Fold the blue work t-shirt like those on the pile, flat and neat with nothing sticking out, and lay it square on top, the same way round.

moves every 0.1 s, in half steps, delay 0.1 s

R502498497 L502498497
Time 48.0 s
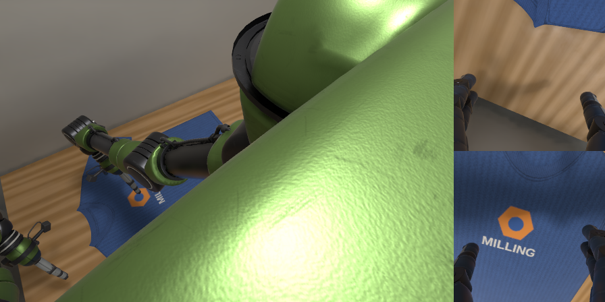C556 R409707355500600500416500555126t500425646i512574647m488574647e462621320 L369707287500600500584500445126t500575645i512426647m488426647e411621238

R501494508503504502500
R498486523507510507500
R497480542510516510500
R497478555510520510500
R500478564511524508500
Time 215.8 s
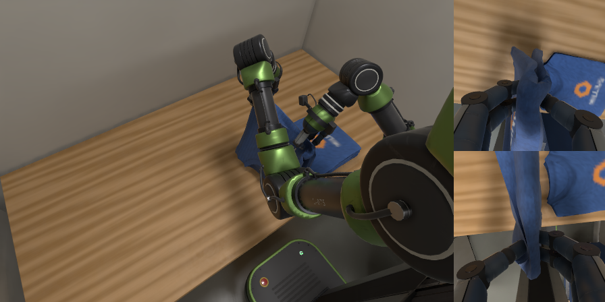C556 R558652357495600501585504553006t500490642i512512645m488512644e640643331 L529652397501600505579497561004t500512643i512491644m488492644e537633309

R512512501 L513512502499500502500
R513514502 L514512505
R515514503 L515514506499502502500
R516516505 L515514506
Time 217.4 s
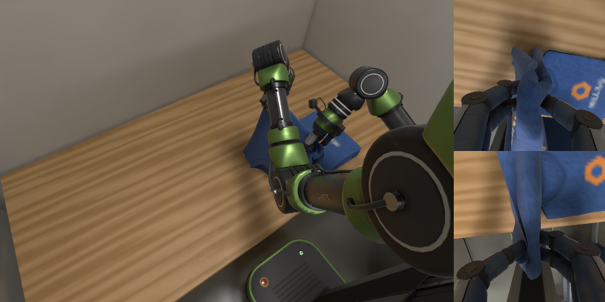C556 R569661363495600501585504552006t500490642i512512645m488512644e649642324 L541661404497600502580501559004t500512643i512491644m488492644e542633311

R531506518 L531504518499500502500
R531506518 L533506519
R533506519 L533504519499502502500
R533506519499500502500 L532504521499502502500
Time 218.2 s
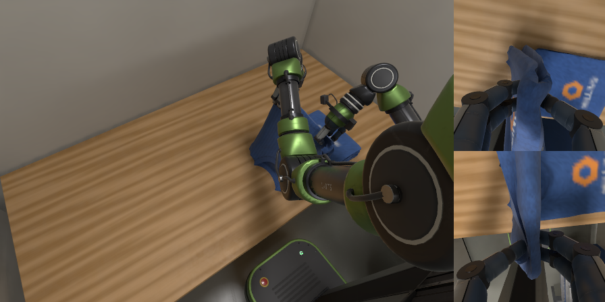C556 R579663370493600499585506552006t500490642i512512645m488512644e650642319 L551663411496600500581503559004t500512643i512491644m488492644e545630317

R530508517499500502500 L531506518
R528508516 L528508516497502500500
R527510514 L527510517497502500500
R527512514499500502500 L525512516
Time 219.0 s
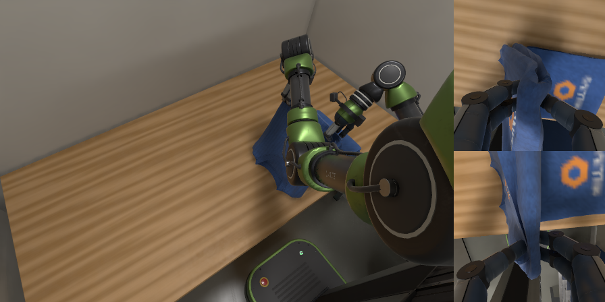C556 R589667376491600498585509552006t500490642i512512644m488512644e649641315 L561667418494600497581507558004t500512643i512491644m488492644e549626324

R521516512499500502500 L522516514498502503500
R521518512498500503500 L522518514498502503500
R522518511 L521518512
R522520511498500503500 L519518511498500503500
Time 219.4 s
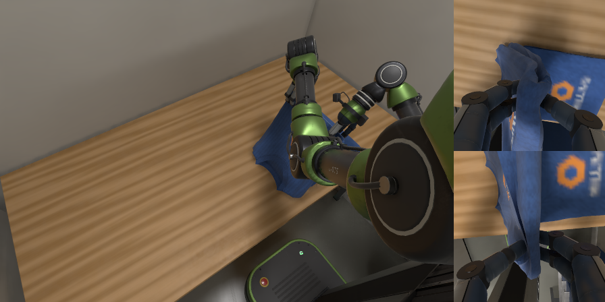C556 R592670379490599496585511552006t500490642i512512644m488512644e648641315 L565670420492600495582509557004t500512643i512491644m488492644e551623327

R520520510498498503500 L519518509498500503500
R519520509 L519518509498500503500
R516518509498498503500 L517518510498500503500i500519491
R516518509 L516518509498500503500
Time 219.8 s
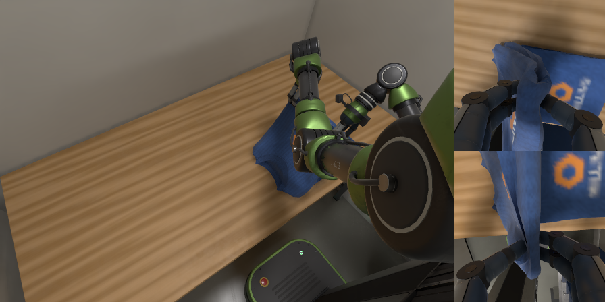C556 R596673381488599495584513552006t500489642i512512644m488512644e646641314 L568673423490599494581512557004t500512643i512491644m488492644e553621330

R514518508498500503500 L516518509498500503500
R514518508 L514516508
R514518505498500503500 L515516506498502503500
R514518505 L514516505
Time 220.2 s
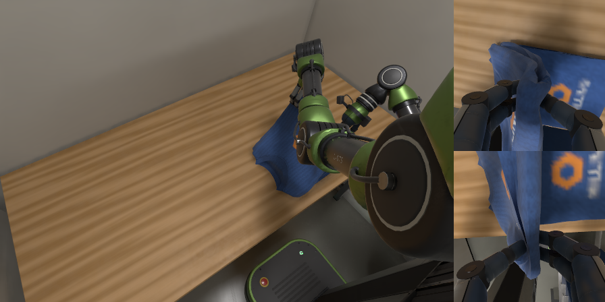C556 R598677383486599493584515553006t500489642i512512644m488512644e645641315 L571677425488599492581515557004t500512643i512491644m488492644e555618333

R512516504498498503500 L511516505498500503500
R511514505t500523487 L509514504
L506510502499500502500
R503504500
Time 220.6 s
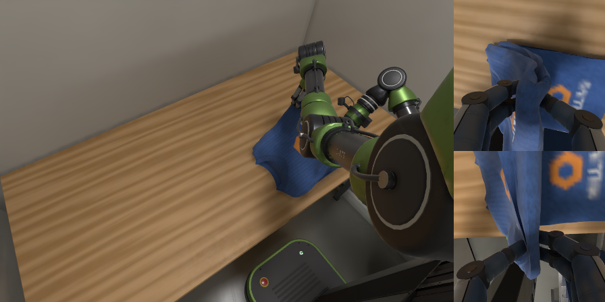C556 R600680384485598492583517553006t500489642i512512644m488512644e644641315 L573680426486599490581517556004t500512643i512491644m488492644e556616335

hold
hold
hold
hold
hold
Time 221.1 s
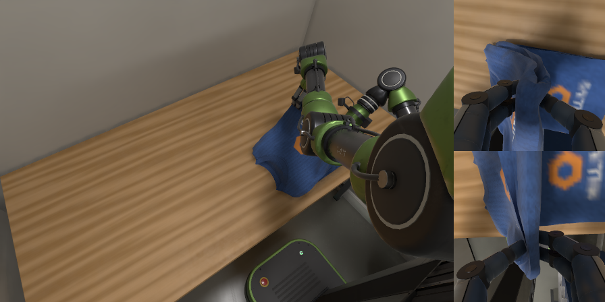C556 R601680385485598492583517553006t500489642i512512644m488512644e644641315 L573681426486599490581517556004t500512643i512491644m488492644e557615336

hold
R498498496
L498496496
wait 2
L500498497
hold
L500498497
R498500496 L496498495 B500500499
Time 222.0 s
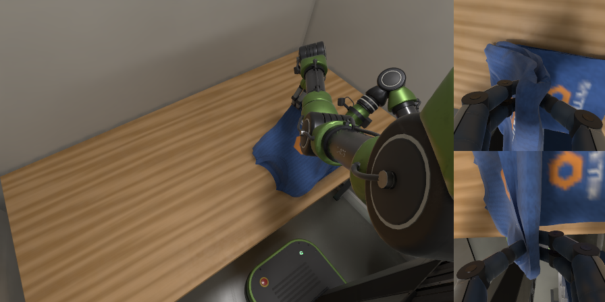C556 R601680385485598492583517553006t500489642i512512644m488512644e644641315 L573680426486599490581517556004t500512643i512491644m488492644e556615336

R496500495 L494498495500498500500 B500499498
R493500493500498500500 L490498493 B501499496
R490498493 L488496493 B501499495
R489498495 L484498491500498500500 B501499494
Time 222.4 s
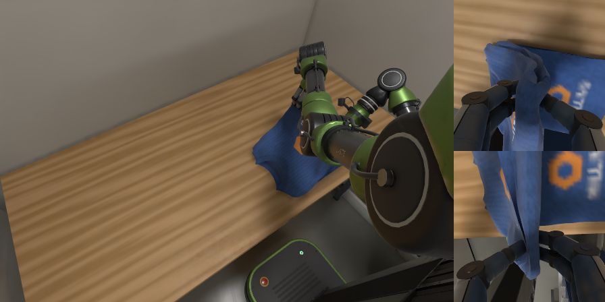C556 R601681384485598492583517553006t500489642i512512644m488512644e644641315 L573680426486598490581517556004t500512643i512491644m488492644e557615336

R485498494500496500500 L478498489500496500500 B501498493
R484498491 L476498485 B501498491
R481498489500494500500 L473498486500496500500 B501498490
R480498490 L472498484500494500500 B502497489
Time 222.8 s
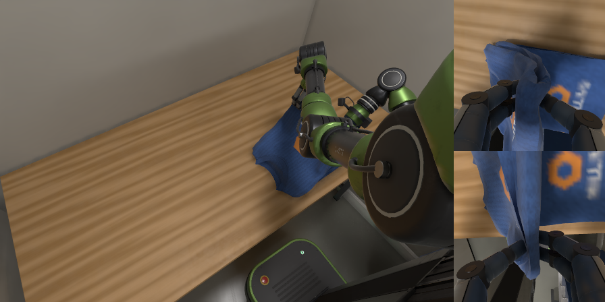C556 R601681385485599492583517553006t500489642i512512644m488512644e646641316 L573680426486598490581517555004t500512643i512491644m488492644e557617336

R477498488499494502500 L469496485500494500500 B502497488
R474498488499494502500 L466498483500494500500 B502497486
R472500487499492502500 L461500482500494500500 B502497485
R471498486500492500500 L459498478500492500500 B502496485
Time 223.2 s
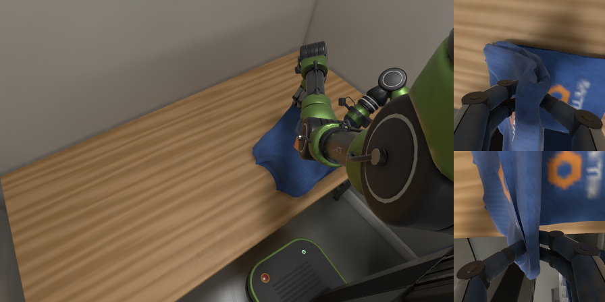C556 R601680385484598491583518552006t500489642i512512644m488512644e648642316 L574680427486599490582517555004t500512643i512491644m488492644e557620336

R469498485500492500500 L456498478500492500500 B502496484
R466498485500492500500 L455498477500492500500 B503496482
R465498484500492500500 L450498476500492500500 B503496481
R462500485500492500500 L449498475500490500500 B503496481
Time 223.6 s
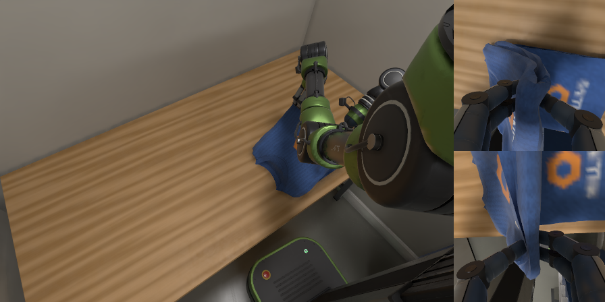C556 R602680385485598492583517552006t500489642i512512644m488512644e651642317 L575680427486599490582517555004t500512643i512491644m488492644e557623336

R460500483500490500500 L446498476500490500500 B503495480
R460498481502490501500 L446498473499490502500 B503495479
R459498482500490503500 L444498472499490502500 B503495478
R459498482500490503500 L441498472500490500500 B503495478
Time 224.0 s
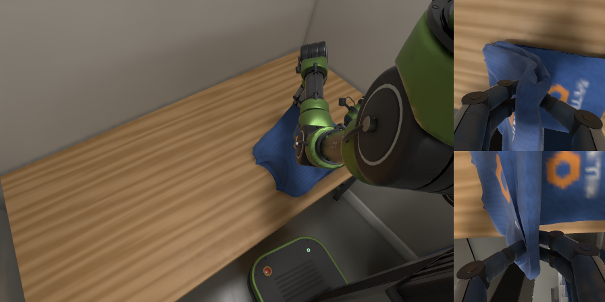C556 R602681385485599492584517552006t500489642i512512644m488512644e655642318 L575680427486598490582517555004t500512643i512491644m488492644e557627336

R457498481499490502500 L438498470500488500500 B503494477
R454498481500488500500 L437498471500488500500 B503494476
R453498480500488500500 L436500469500488500500 B504495475
R453498480500488500500 L436498469500488500500 B504495475
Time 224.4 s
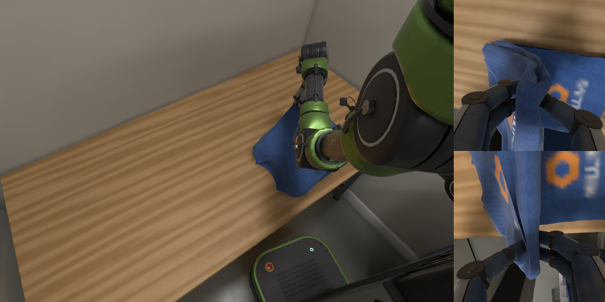C556 R602680385485598492584517552006t500489642i512512644m488512644e659642320 L575680427486599491582517555004t500512643i512491644m488492644e557630337

R451498479500488500500 L432500468500488500500 B504494475
R450498481500488500500 L432498468499488502500 B504494475
R451500479499488502500m500482492 L432498468499488502500 B504494474
R451500479499488502500 L432498468499488502500 B503494473
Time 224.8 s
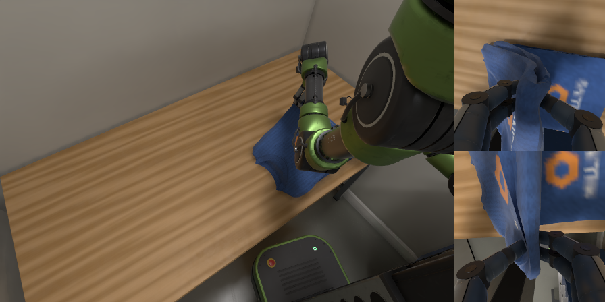C556 R602680385485599492584517552006t500489642i512512644m488512644e662643321 L575680427486599491582517555004t500512643i512491644m488492644e558634337

R451500479499488502500 L432498468500488500500 B503493473
R449498478502488501500 L430498467500488500500 B504494474
R448498480502488501500 L430498467500488500500 B504494474
R448498480500486500500 L430500467500486500500 B504494473
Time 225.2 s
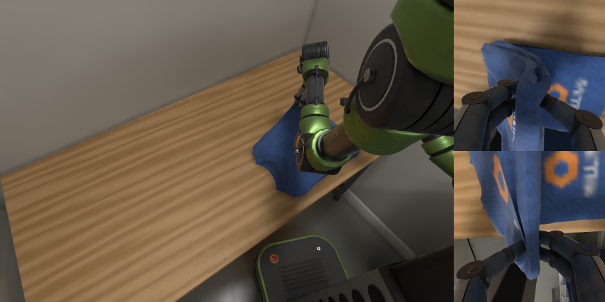C556 R603681385485599492584517551006t500489642i512512644m488511644e665643323 L576680427486599491582517554004t500512643i512491644m488492644e559636338

R448498480499486502500 L429500468500486500500 B504493473
R451498479499486502500 L432498468500486500500 B504494473
R451500479499488502500 L432498468499488502500 B504494474
R450498481500488500500 L432498468499488502500 B504494474
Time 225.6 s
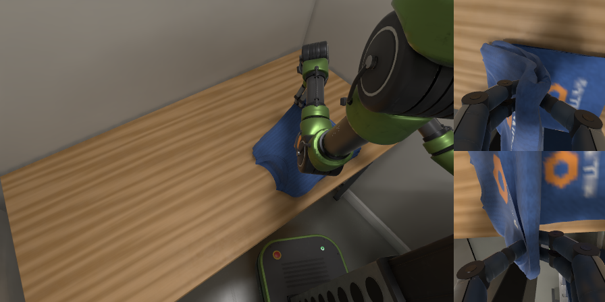C556 R603681385485598492584517551006t500489642i512512644m488511644e668643324 L576681427486599491582517555004t500512643i512491644m488492644e561639338

R450498481500488500500 L432498468499488502500 B504494474
R453498480500488500500 L434498469500488500500 B503494474
R453498480500488503500 L435498470500488500500 B503494475
R453498480500488503500 L436498469500488500500 B503494476
